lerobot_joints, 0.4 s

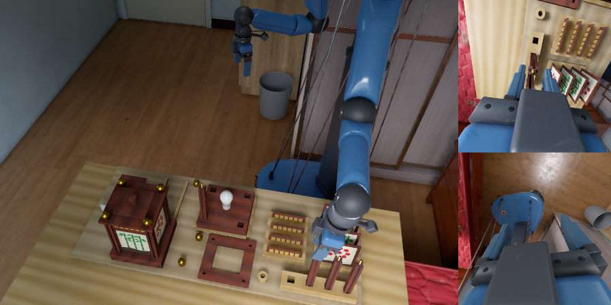R joints 2 -19 128 0 -109 -3, 311 -225 983, 0 0 -100, 0 -100 0, 94. L joints 55 33 65 10 -98 -85, 426 647 1000, 15 -9 -98, -52 -85 0, 34. Torso joints 827. Base. Camera 829 1082 1940, -23 -65 -72, -94 33 0
{"right_j1.pos": 2.4, "right_j2.pos": -18.9, "right_j3.pos": 128.3, "right_j4.pos": 0.0, "right_j5.pos": -109.0, "right_j6.pos": -2.5, "right_grip.pos": 100, "left_j1.pos": 55.4, "left_j2.pos": 33.4, "left_j3.pos": 65.4, "left_j4.pos": 10.3, "left_j5.pos": -98.1, "left_j6.pos": -85.1, "left_grip.pos": 36, "t1.pos": 827.1, "forward.pos": 0.0, "left.pos": 0.0, "turn_left.pos": 0.0}

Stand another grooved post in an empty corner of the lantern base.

{"right_j1.pos": 2.4, "right_j2.pos": -18.9, "right_j3.pos": 128.2, "right_j4.pos": -0.1, "right_j5.pos": -109.0, "right_j6.pos": -2.5, "right_grip.pos": 100, "left_j1.pos": 55.4, "left_j2.pos": 33.2, "left_j3.pos": 63.4, "left_j4.pos": 10.1, "left_j5.pos": -95.8, "left_j6.pos": -85.5, "left_grip.pos": 36, "t1.pos": 827.1, "forward.pos": -0.1, "left.pos": 0.1, "turn_left.pos": 0.0}
